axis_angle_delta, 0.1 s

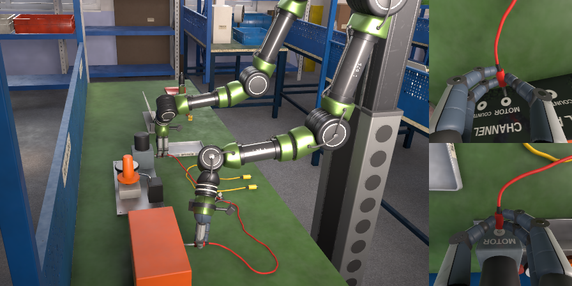R 562 -327 860, 6 1 -100, -8 100 1, 8, tips 0 -15 145, 12 11 145, -12 9 146. L 528 255 856, 6 -2 -100, 34 94 0, 8, tips 0 14 144, 12 -14 144, -12 -9 146. Base. Camera 750 1144 1571, -25 -88 -41, -97 26 4

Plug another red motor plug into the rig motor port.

right position: 1.9 0.0 0.1; rotation: -0.01 -0.95 0.31 0.2; gripper: 0.0; thumb: 0.0 3.0 -1.6; index: 0.0 -2.6 -1.5; middle: 0.0 -3.0 -1.8
left position: 0.0 0.0 0.0; gripper: 0.0; thumb: 0.0 -2.0 -1.0; index: 0.0 0.6 -0.2; middle: 0.0 2.5 -1.4
base: 0.0 0.0 0.0
